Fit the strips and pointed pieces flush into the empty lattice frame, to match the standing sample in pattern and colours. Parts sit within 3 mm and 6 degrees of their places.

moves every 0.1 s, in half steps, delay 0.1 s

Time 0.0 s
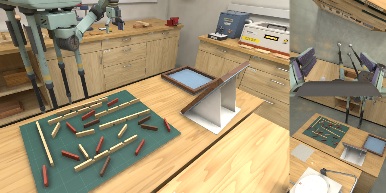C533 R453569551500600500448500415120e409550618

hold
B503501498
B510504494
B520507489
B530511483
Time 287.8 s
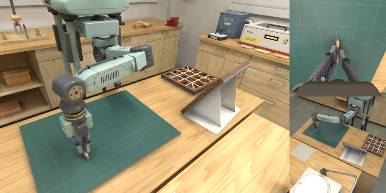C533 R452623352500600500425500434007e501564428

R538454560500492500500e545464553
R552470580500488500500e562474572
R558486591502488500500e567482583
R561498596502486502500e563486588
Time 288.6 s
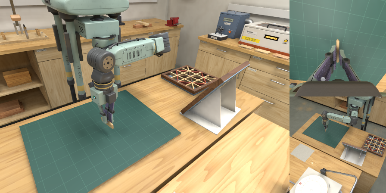C533 R472613385500600499436499423007e526560462

R561500598502486500500e538506607
R561500596502488500500e531506610
R559502597502488500500e524508614
R559502597504486501500e515510613
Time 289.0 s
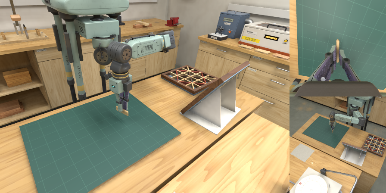C533 R483613403500600499443499418007e532561480

R559500597502486502500e503500624
R559500595502486500500e495500625
R559500595502486500500e489508622
R561502598502488500500e483522623
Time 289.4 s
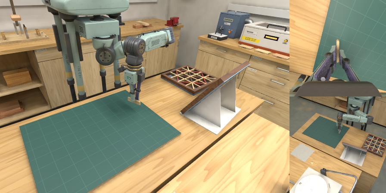C533 R495613424500600500451500413007e533561506

R561502596502488500500e474524621
R561500596502486500500e465524617
R559500595502486500500e458524610
R559500595502486500500e447514606
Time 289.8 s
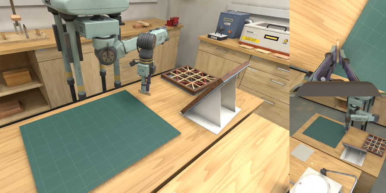C533 R508613444500600500459500409007e527567532

R561500594502486500500e431490607
R561500596502488500500e422482596
R561500598502488500500e427498585
R559500595500486500500e434514571
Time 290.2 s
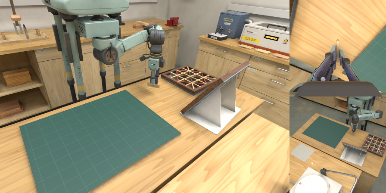C533 R520613465500600500468500405007e513567553

R561500594500486500500e426490563
R559500595502488500500e430486552
R559500597502488498500e441500542
R561500596502486498500e452518538
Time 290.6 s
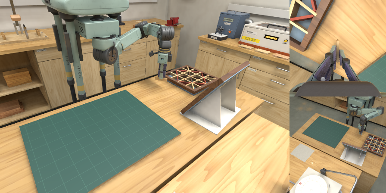C533 R532613485499600500477500403007e498567567

R561502594502486500500e455502529
R556504589502488500500e463502521
R552508582502488500500e481538520
R538516562500492498500e497566515
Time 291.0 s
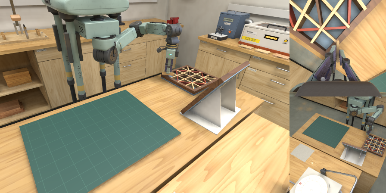C533 R546614507499600500488500401007e487572575

R525522538502496500500e507564507
R511516516502498500500e508540500
hold
hold
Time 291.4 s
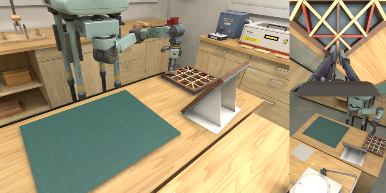C533 R550617515499600500491500400007e488580576

hold
hold
R502504500
R500508498
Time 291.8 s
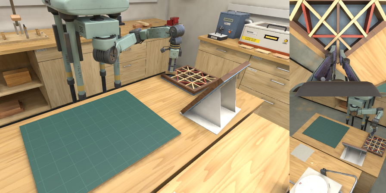C533 R550617515500600500491500400007e488580576

R500510498
R500510500
R500510500
R500510500
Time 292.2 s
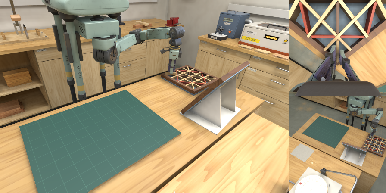C533 R550619514500600500491500400007e488582576

R500510498
R500512498
R500510498
R500510500e504524499
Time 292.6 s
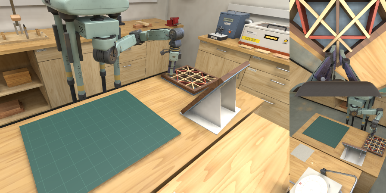C533 R550621514500600500491500400007e488583576

R500510500e500524502
R500510500
R500506498
R500504498
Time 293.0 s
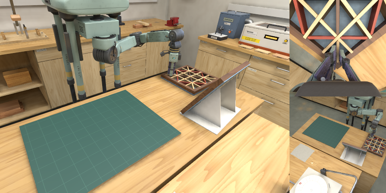C533 R550623514500600500491500400007e489586576

hold
hold
R500500500500500498510
R500500500500500498505
hold
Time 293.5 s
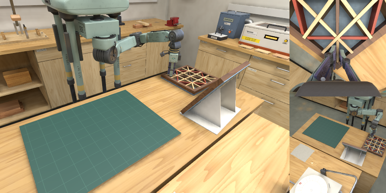C533 R550624514501600500491500400013e488586576

hold
R500498500
R500494500
R500488500
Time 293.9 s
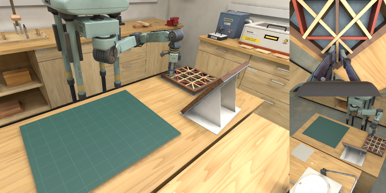C533 R550623514501600500491500400012e488586576

R500482500e498478500
R500476500500500502540e498470500
R500468500500500502540e502472498
R495456497500500500540e496460499
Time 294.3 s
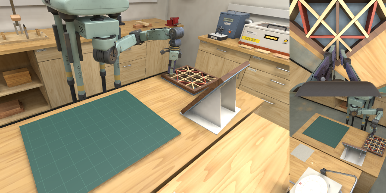C533 R550619514500600501491501400013e488583576

R489440494500500500540e493448497
R479426488500500500540e493444495
R466422480498500500540
R457428476500500500540e499470494
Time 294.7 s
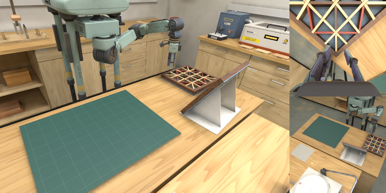C533 R547606512501600500491500400044e488573575

R452436474500500500540e503480493
R457454478500500502540
R466468482500500502540
R479482488498500502540
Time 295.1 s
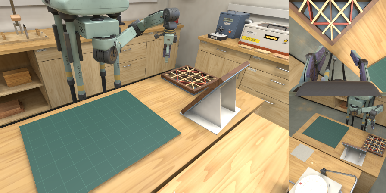C533 R538593507501600501491501400080e487567574

R493494495498500502536
hold
R500500500500500500500
hold
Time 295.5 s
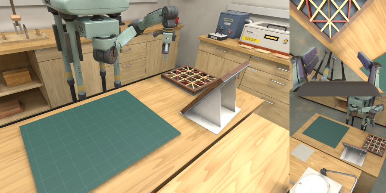C533 R536592506500600500491500400115e487566573

hold
hold
hold
hold
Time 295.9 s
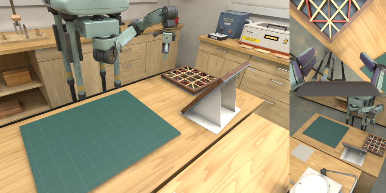C533 R536592506500600500491500400120e487566573

hold
hold
hold
hold
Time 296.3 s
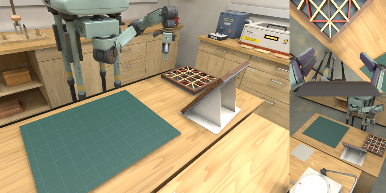C533 R536592506500600500491500400120e487566573

done
